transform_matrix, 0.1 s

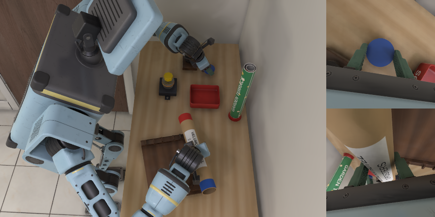R 489 -151 86, 18 56 -81, -89 -26 -38, 52. L 560 314 36, 48 20 -85, 37 -93 -1, 54. Base. Camera 386 -738 1199, -2 57 -82, 100 4 0
right matrix: 0.422 -0.889 0.179 0.489 -0.784 -0.258 0.565 -0.151 -0.456 -0.379 -0.805 0.086; gripper: 0.052
left matrix: 0.792 0.372 0.483 0.560 0.312 -0.928 0.203 0.314 0.524 -0.010 -0.851 0.036; gripper: 0.054
base: 0.000 0.000 0.000

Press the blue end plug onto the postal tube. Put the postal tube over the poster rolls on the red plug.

right matrix: 0.555 -0.801 0.225 0.506 -0.764 -0.383 0.518 -0.133 -0.329 -0.460 -0.825 0.135; gripper: 0.042
left matrix: 0.800 0.364 0.477 0.571 0.294 -0.931 0.217 0.307 0.523 -0.033 -0.852 0.060; gripper: 0.044
